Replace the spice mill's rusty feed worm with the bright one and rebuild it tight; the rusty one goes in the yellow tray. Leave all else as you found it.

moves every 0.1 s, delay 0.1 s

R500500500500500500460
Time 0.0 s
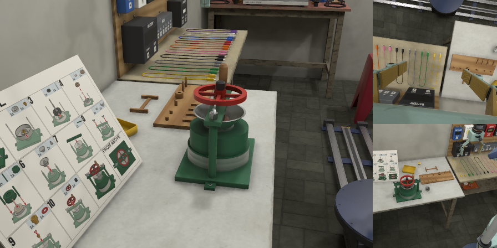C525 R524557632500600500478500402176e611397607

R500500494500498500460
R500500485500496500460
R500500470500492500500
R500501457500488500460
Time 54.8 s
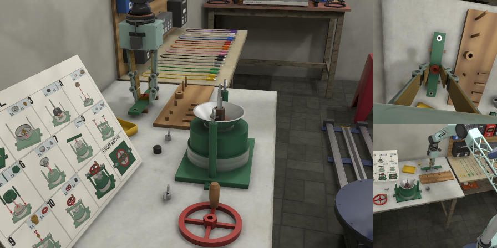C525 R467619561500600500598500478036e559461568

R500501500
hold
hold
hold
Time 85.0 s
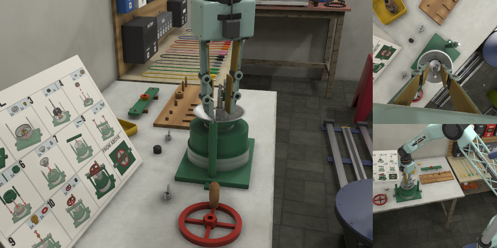C525 R521590470500600500596500530039e597426514

R500487500
R500477500
R500471500
R500468500
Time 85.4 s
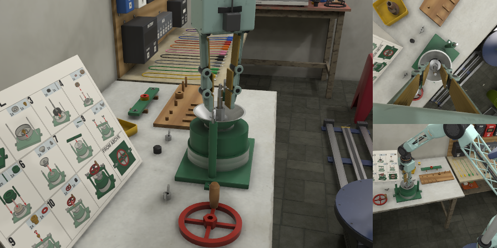C525 R521585470500600500596500530039e598423515

R500468500
R500468500
R500468500
R497473505
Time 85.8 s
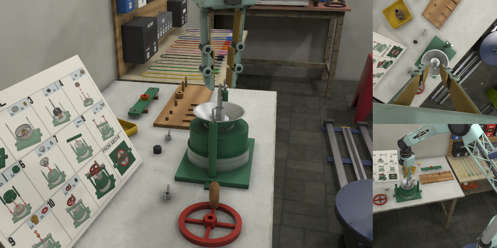C525 R521572470500600500596500530039e603417518

R492485513500502500500
R485501524500504499521
R479513535500506499500
R475520541500507500500
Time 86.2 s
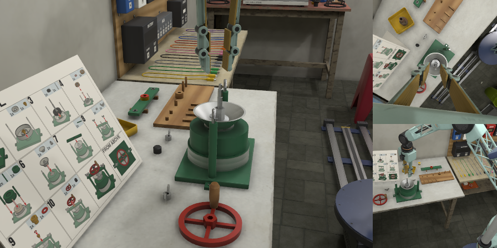C525 R518564475500600500596500527039e604414522

R474522544500507500500
R474522545500507500500
R473523544500507501500
R473521544501507501500
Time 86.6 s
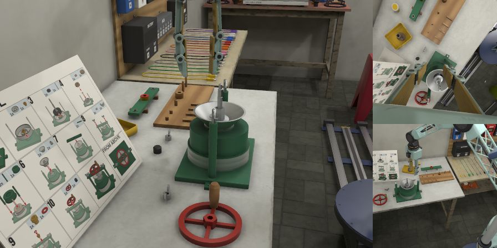C525 R506575495501600499599499516060e592421533

R474521544501507501500
R473523544501508501500
R474522544501508501500
R473521544501507502500
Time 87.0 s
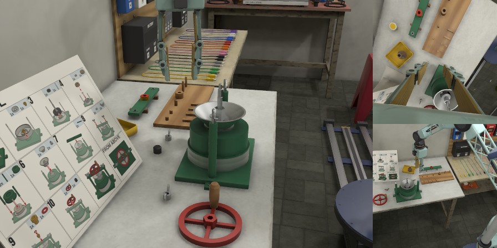C525 R497582511501600499600499507060e585426540

R473522544501507502500
R474522544501507502500
R473522543501507501500
R474522544501507501500
